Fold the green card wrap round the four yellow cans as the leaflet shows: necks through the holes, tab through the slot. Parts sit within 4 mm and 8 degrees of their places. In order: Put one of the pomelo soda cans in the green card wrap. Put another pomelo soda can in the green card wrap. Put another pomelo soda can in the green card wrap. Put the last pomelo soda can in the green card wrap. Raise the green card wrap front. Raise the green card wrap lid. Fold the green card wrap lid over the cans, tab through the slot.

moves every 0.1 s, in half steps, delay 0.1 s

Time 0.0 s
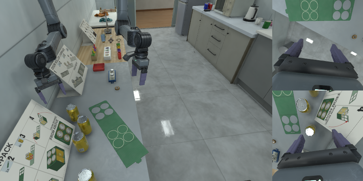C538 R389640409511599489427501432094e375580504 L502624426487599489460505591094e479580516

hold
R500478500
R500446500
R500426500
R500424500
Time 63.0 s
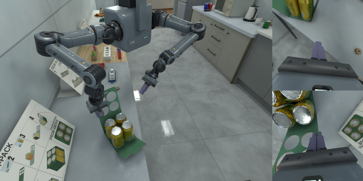C538 R447662396488598517418500443007e400569423 L507669449443571458440500580000e606590515

hold
hold
hold
hold
B498496496
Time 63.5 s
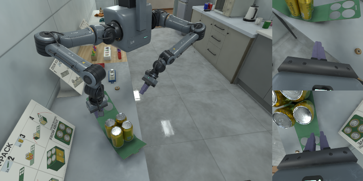C538 R447662396489598517418500443019e399569423 L507669449443571458440500580000e606590515

B493486484
R496498498 B486474469
B481466460
B481466460
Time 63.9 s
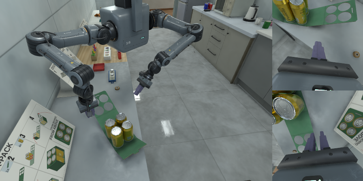C538 R435662397490598518415500447019e388569426 L498669447441571461444500583000e598590508

B486474470
B494488487
hold
hold
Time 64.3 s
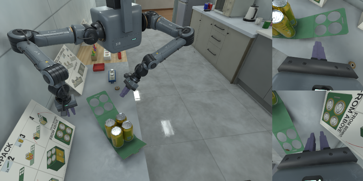C538 R407661399491598519411500455019e365569433 L474669443437570466452499588000e582590495

hold
hold
hold
hold
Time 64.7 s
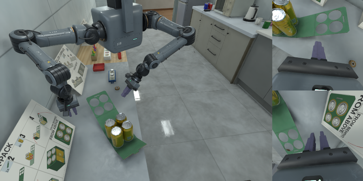C538 R410661399491598519411500455019e367569432 L476669443438571466452500588000e583590496

hold
R500510500e500510500 L500510500e500510500
R500526500e500526500 L500526500e500526500
R501540502e500540500 L500540500e500540500
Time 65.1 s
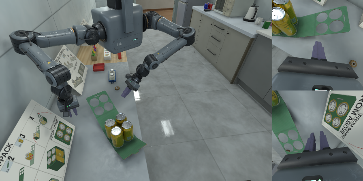C538 R410662399491598518411500455019e367570432 L477670443438571466452500588000e583591495

R500548500e500548500 L498548501e500546500
R499552498e499552498 L498552501e500550500
R498548501e500546500 L500548500e500546500
R501544502e500542500 L500542500e500542500
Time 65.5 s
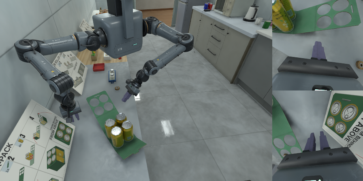C538 R410674399491598519411500455019e366580432 L476682444438571466452500588000e583601495

R500534500e500536500 L500534500e502536499
R500520500e500522503 L500520500e503524500
hold
hold
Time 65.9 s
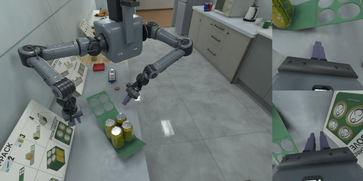C538 R410681399491598519411500455019e366588433 L476688444438571466452500588000e583609495

hold
hold
hold
hold
R500500497500500497500
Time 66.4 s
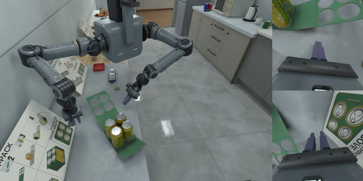C538 R410680399491598519411500455019e367587433 L476688444438571466452500588000e583609495

R504502495499498496500
R508504494500498493500e497510502
R511508491501498489500e492520503
R515508486500496487500e494516502
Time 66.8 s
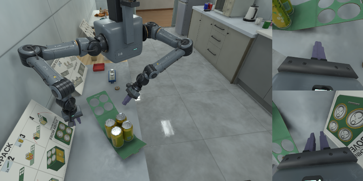C538 R410681398493598518411502454019e366588433 L476688444438571466452500588000e583609495

R518510484499492486500e494518502
R521510481498492481500e494520505
R529510478499490478500e494518502
R530510474497488477500e497524500
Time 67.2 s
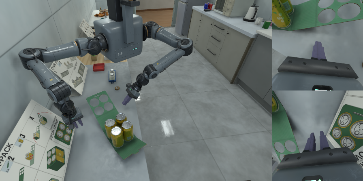C538 R415683395505598518415514450019e365592434 L477688443438571466452500588000e583608495

R535512470496488475500e499524498
R540508467493486475500e501522494
R544508466492484473500e504524492
R548504461489482473500
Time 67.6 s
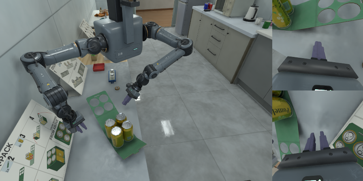C538 R422685388521596517424527441019e365598433 L476688444438571466452500588000e583608495

R549502459489480473500
R550498457486480473500e510526487
R551494455483478475500e513512485
R552490453480478477500e515506481
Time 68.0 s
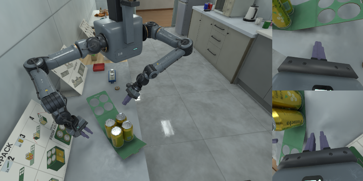C538 R432686381537592514438536430019e367605431 L476688444438571466452500588000e583608495

R552488453481478479500e521508481
R550484454480478480500e521508481
R549480455478480481500e518502481
R543478457481480485500e522498483
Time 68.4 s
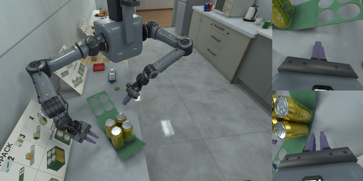C538 R445683369552585508460532414019e372607426 L476688444438571466452500588000e583608495

R537476459480482487500e520496480
R534476462480484487500e516498485
R530478467481484489500e516498488
R525480470484486492500e516492488
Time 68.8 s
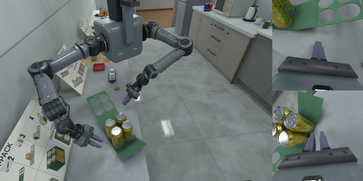C538 R454677360560580504477522405019e376606422 L477688443438571466452500588000e583608495

R522480473485490494500e511494489
R514482479489492496500e510494493
R509488485492494496500
R508492491493496498500
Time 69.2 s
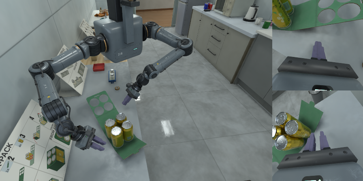C538 R458673354563577501486512402019e380605420 L476688443438571466452500588000e583608495

hold
R502498499
hold
hold
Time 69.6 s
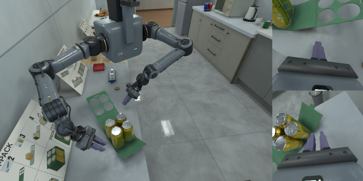C538 R459672353564577500488510401019e380605419 L476688444438571466452500588000e583608495

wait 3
R501502502
hold
hold
R506500498500500500496
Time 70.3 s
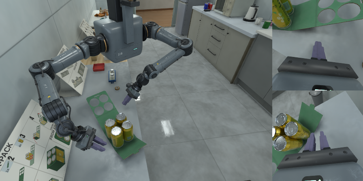C538 R459672353564577500488510401019e380605419 L476688444438571466452500588000e583608495

R534502479498494494500
R565506460493486488500
R580508453492484486500
R580506453492486486500
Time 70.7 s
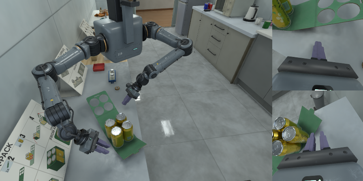C538 R467673349568574502494508401019e387607415 L476688444438571466452500588000e583608495

R576506454492486486496
R573514457492486486500 L492500499498498501500
R554536469493490490497 L457504493496490508500
R529564482496496495500 L422510487493482513500
